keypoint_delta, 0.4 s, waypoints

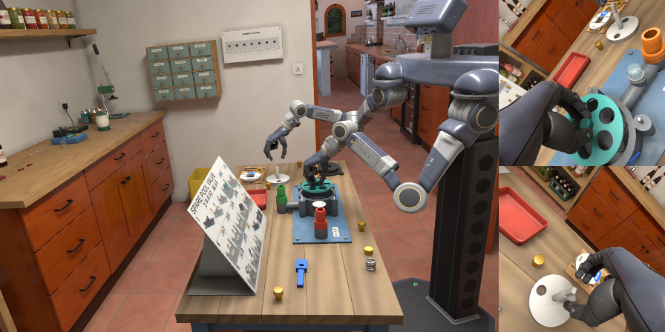R 72 544 1579, 0 100 0, -100 0 -5, 37, tips 15 21 124, 24 73 125, 7 73 125, -10 40 66, -22 39 59. L 199 546 1259, 0 100 0, 85 0 -52, 11, tips 15 -33 124, 24 -60 125, 6 -59 126, -10 -43 56, -22 -42 51. Base. Camera 659, -3 34 94, 100 10 0

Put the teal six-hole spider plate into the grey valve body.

R500500499t500500500i500500500r500500500l500500499 L500521499489500508508500496t502482494i497509496m500510496r499500500l500500500 B500500500
